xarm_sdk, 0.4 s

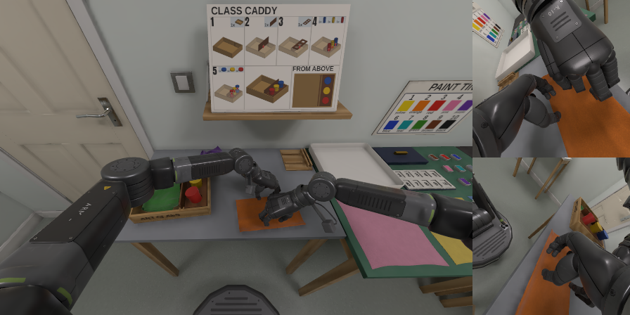R 358 -137 41, 8 2 -100, -11 99 2, 36, tips 15 21 124, 24 72 125, 6 72 125, -10 40 66, -21 40 59. L 456 -120 41, -4 -1 -100, -10 99 0, 36, tips 15 -21 125, 24 -73 126, 6 -72 126, -10 -40 66, -21 -39 59. Base. Head 0 42. Camera 94 -2 612, 72 0 -70, 0 -100 0
right.set_servo_cartesian([358.1, -136.9, 41.0, 179.1, 4.7, -174.0])
right.set_gripper_position(316)
right.move_thumb(14.8, 21.4, 124.0)
right.move_index(23.8, 71.8, 125.3)
right.move_middle(6.2, 72.3, 125.4)
right.move_ring(-9.9, 40.1, 66.2)
right.move_little(-21.1, 39.6, 58.9)
left.set_servo_cartesian([455.9, -120.0, 41.0, -179.8, -2.5, -174.2])
left.set_gripper_position(322)
left.move_thumb(15.2, -21.0, 124.5)
left.move_index(24.1, -72.7, 125.7)
left.move_middle(6.5, -72.0, 125.5)
left.move_ring(-9.7, -40.4, 65.9)
left.move_little(-21.4, -38.8, 59.4)
base.move(0.0, 0.0, 0.0)
head.move(-0.1, 42.0)

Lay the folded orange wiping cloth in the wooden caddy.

right.set_servo_cartesian([357.9, -134.0, 34.0, 179.1, 4.7, -174.0])
right.set_gripper_position(312)
right.move_thumb(14.9, 21.5, 124.0)
right.move_index(24.1, 71.6, 125.5)
right.move_middle(6.1, 71.9, 125.5)
right.move_little(-20.9, 39.6, 59.0)
left.set_servo_cartesian([456.0, -122.3, 34.4, -179.8, -2.4, -174.1])
left.set_gripper_position(320)
left.move_thumb(15.0, -21.6, 124.5)
left.move_index(24.0, -72.6, 125.7)
left.move_middle(6.2, -71.2, 125.7)
left.move_ring(-9.9, -40.6, 65.3)
left.move_little(-21.3, -39.4, 59.1)
base.move(-0.1, 0.0, 0.0)
